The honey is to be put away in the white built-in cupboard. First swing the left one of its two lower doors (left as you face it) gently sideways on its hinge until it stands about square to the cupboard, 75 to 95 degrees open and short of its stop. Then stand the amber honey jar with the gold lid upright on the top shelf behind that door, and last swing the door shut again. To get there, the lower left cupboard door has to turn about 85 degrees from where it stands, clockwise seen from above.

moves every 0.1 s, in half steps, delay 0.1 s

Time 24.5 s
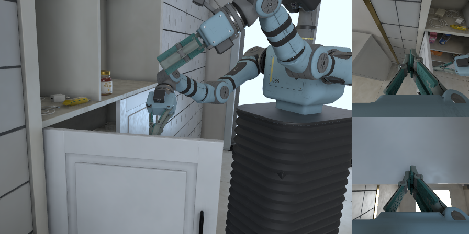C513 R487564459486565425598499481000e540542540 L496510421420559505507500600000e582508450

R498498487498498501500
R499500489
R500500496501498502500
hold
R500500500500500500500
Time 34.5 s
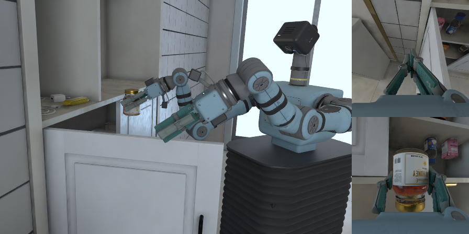C513 R456562556414550507491500400067e527587565 L496551421420559505507500600000e582549450

R502536499e499538498 L502538499e500540500
R502534499e499538498 L502536499e500538500
R502530499e497534499 L500532500e500534500
R503524501e496528497 L503526501e500528500
R503516501e496520497 L503516501e500518500
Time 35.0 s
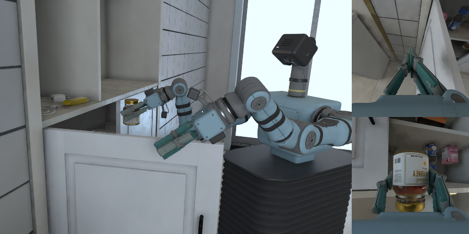C513 R456571556414550507491500400067e527597565 L495561421420559505507500600000e582558450

hold
hold
hold
hold
hold
R488512495
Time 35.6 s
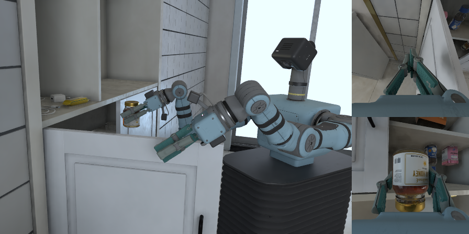C513 R456572556414550507491500400067e527598565 L496561421420559505507500600000e582559450

R474528488500502500500
R458542483500502500500
R446552477500502500500
R438558475500502500500
R437558476499502503500
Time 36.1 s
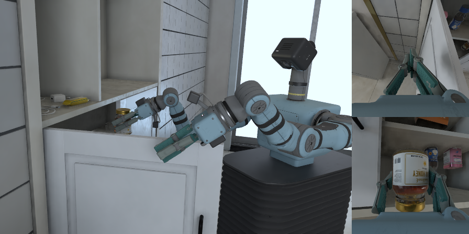C513 R444583552415551510488501401067e528600564 L496561421420559505507500600000e582559450

R437558480
R436558487
R435554503498494501500
R433552518498492501500
R440544536498490501500
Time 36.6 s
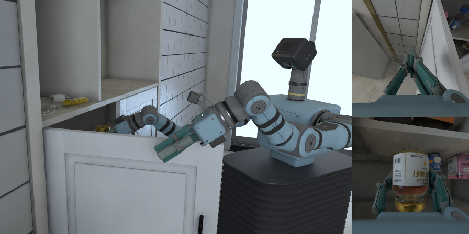C513 R425600550414550510488500401067e524594566 L496561421420559505507500600000e582559450

R450536547500488500500
R461528544500488500500 L503500501
R471528537500490500500
R485524523
R496522511
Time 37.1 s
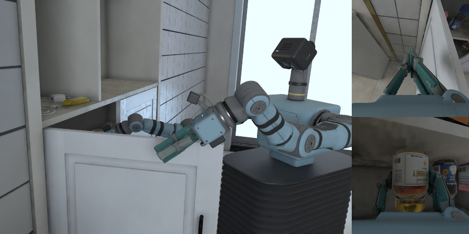C513 R412611560414550502498500400067e520589574 L496562422420559505507500600000e582559450

R500516504
R500510500
R502502499
hold
hold
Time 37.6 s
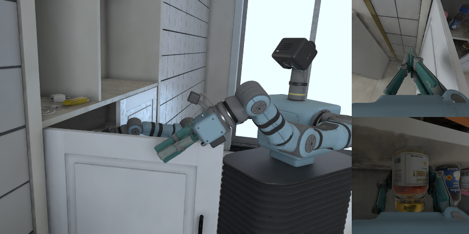C513 R412614561413550502498500400067e520589574 L496561421420559505507500600000e582559450

R500498500
hold
hold
hold
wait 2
R502496499
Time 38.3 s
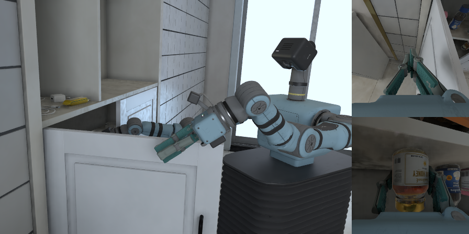C513 R412614561414550502498500400067e520589574 L496562421420559505507500600000e582559450

hold
R502496499500500500527
R500498500
hold
hold
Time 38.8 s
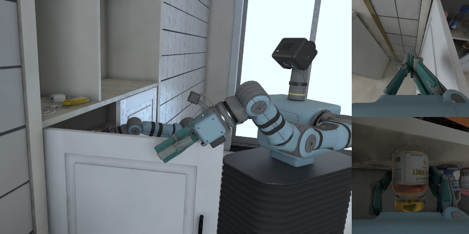C513 R412614560414550502498500400094e520589574 L496561421420559505507500600000e582559450

hold
R512496501
R531486500
R554480491498502496500
R570478479499506489500
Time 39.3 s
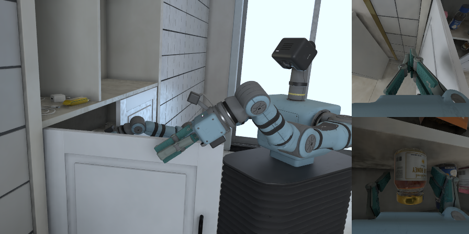C513 R419611560414551502497500400094e523598576 L496562422420559505507500600000e582559450

R578482464500510482500 L499502512502504499500
R581488451499514476500 L496506529501510497500
R576482442498510474500 L494508541500516496500
R571468436499502476500 L494510550499520494500
R562452436499492480500 L495510549499520494500
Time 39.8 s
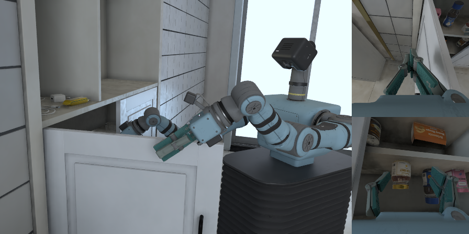C513 R440605546425566507491500400094e528600565 L494563430423562514518500598000e581559452

R554442438499482485460 L495508540500516496500
R545434438500476487460 L499504534499512498500
R540426438499472489460 L502500530
R535424440499470494469 L504500527500504500500
R533420441500468496483 L506500530502506499500
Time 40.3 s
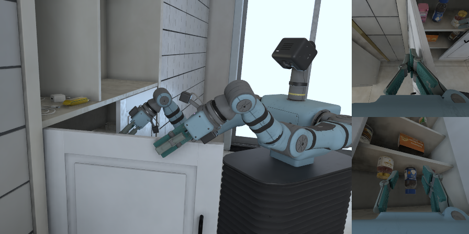C513 R452586530432573491514500401046e527589555 L494564439425563521527500596000e579562455

R532420444500466496500 L507500537502510499500
R532420444500464496493 L506500548500514500500
R531416442501464497500 L507500559500518500500
R531418445499464498492 L506500566502520499500
R532420444499464498500 L502500572502522499500
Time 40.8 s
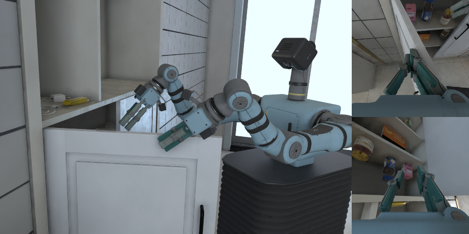C513 R460565514441575471544500410026e525570549 L496565453429563531539500592000e577567458

R531422446499466498486 L501498573500522500500
R531430454497468499500 L498498572500520500500
R529438459498472501482 L494500572500520500500
R523450466498478501500 L490500574502520499500
R519464475498484501500 L490500570502516499500
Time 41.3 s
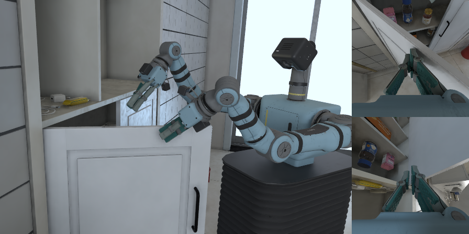C513 R468548502451576457566500425000e527551548 L495565473436563543556500583000e573568466

R513478485498490501500 L488500562501514502500
L486500554501512502500
R501498497 L486498547500510500500
L486498540500510500500
L488498535501508502500
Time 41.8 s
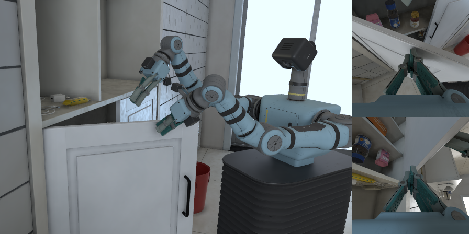C513 R469545500453575455569500428000e528548548 L491565488441563550565500576000e570565474

L490498529501506502500
L490498525501504502500
L490500521500504500500
L491500518500504500500
L493500517
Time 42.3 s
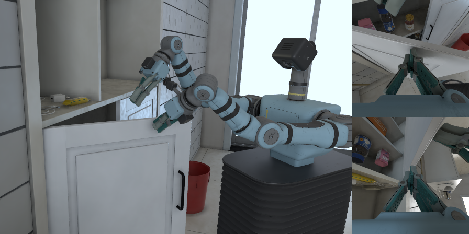C513 R469545500453575454569500428000e528548548 L488565494444563553569500573000e569562476

L494498514501502502500
L493498512
L495500509
hold
hold
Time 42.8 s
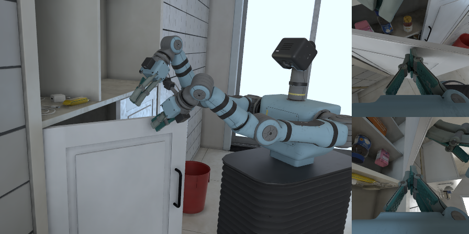C513 R469545500453575454569500428000e528548548 L487565497444563554570500572000e569560478

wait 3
R498500501
hold
R500500500
hold
hold
R510512488500504500500 L514498475500498500510
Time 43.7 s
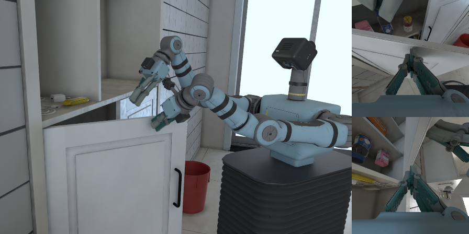C513 R469545500453575454569500428000e528548548 L487565497444562554570500572000e569561478

R522528476500512500500 L528498448500494500520
R531542460502518499500 L530500429500484500500
R535552454502522499500 L524502423499474498524
R527558464500522500500 L518502424501468497500
R514562479499522498500 L517502427501466497531
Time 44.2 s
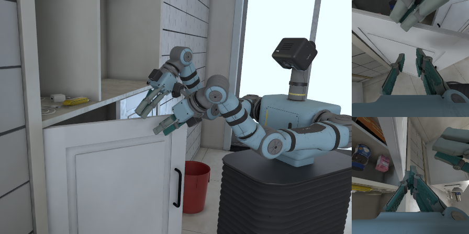C513 R476557491446575463557500418000e534561537 L493564479435562543555500583038e571570471

R505554491501520497500 L518500429499468498500
R500542500502514499500 L521500429499470498533
R496522511502506499500 L523502437499474498500
R489508519 L523500444499476498523
R486500525499502503500 L520500454499482498500
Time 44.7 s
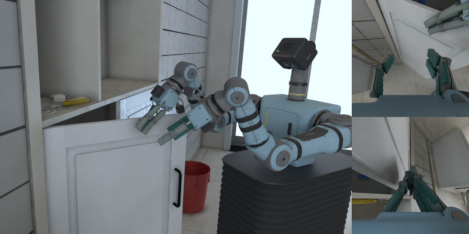C513 R476566492443576469548500412000e536569535 L499564462426563525531499595086e574576464

R483498529 L516500465499488498500
R477500534496500506500 L509500482500494500500
R469500542495500509500 L502500495
R465500546495500509500
R461500548495500509500
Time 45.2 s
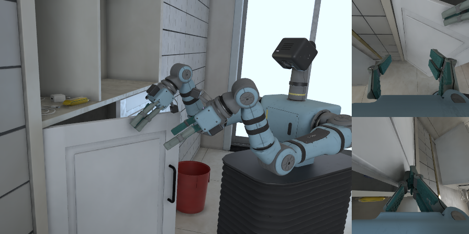C513 R469566501438571466548500412000e532575541 L501565457425563521526499597090e576577462

R457500548497500508500
R456500546497502508500
R455500545496502506500
R454500543498502505500
R452500539498502505500
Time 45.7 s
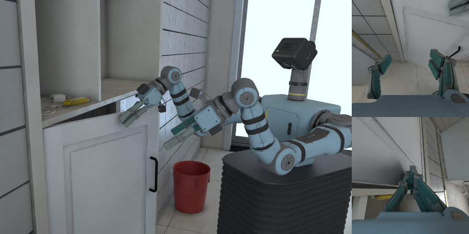C513 R458566512434566464548500412000e526577549 L501565457425563521526499597090e576577462

R451498536
R455498531
R461498526499500503500
R466500521
R470498515
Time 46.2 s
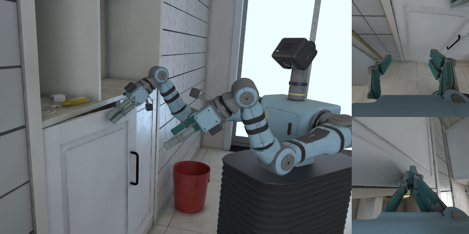C513 R445566522433564464547500412000e520573559 L501565457425563521526499597090e576577462

R473498513
R477500512
R480498510
R483498506500502500500
R485498505
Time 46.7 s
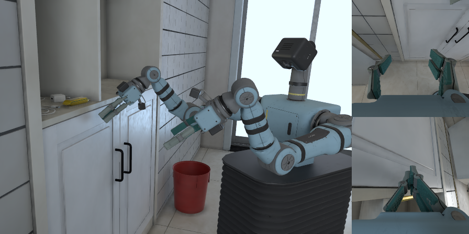C513 R438566525433565464547499412000e519569562 L501565457425563520526499597090e576577462

R487498504
R488500504
R495498503501500502513
R517496494
R543492483500500500540
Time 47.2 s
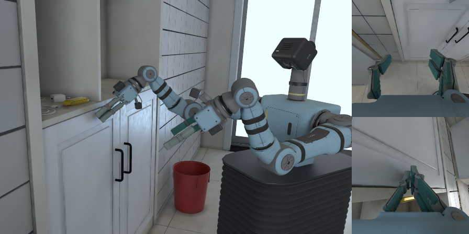C513 R437566525432564464547500412013e519568562 L501565457425563521526499597090e576577462

R568488475500500500536
R581486471502500499540
R579488474501500497536
R573492481500500496532
R556498488
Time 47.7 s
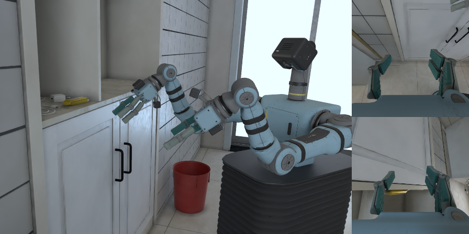C513 R457562519432564464546500411083e523578554 L501565457425563521526499597090e576577462

R541500493501500497500
R522500496
hold
hold
hold
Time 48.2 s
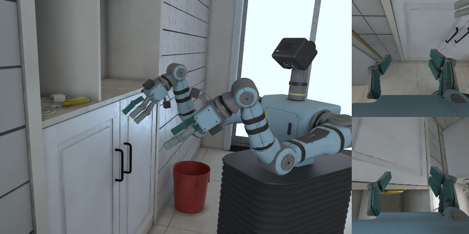C513 R463562518432564465546500411090e525579552 L501565457425563521526499597090e576577462

hold
hold
hold
hold
hold
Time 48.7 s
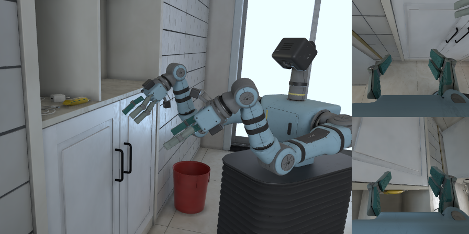C513 R463562518432565465546500411090e525579552 L501565457425563521526499597090e576577462

hold
hold
